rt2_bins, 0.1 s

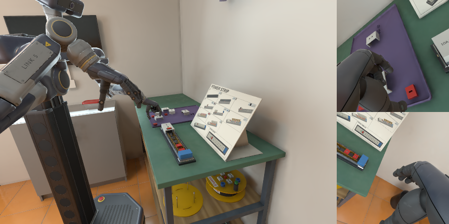R 322 -260 313, 0 0 -100, 98 17 0, 96, tips 15 -12 123, 21 106 124, 4 106 125, -13 107 122, -28 104 102. L 369 288 67, 7 3 -100, -92 -39 -7, 39, tips 15 -11 124, 15 -87 126, 6 -43 75, -10 -40 66, -22 -39 60. Base. Camera 484 -765 454, -2 95 -33, 100 0 -6

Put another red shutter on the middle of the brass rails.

0 128 128 128 128 128 128 0 128 128 128 128 128 128 128 128 128 128 128 128 128 128 128 128 128 129 128 129 114 196 128 128 128 128 130 128 128 128 128 128 128 128 128 128 128 128 128 128
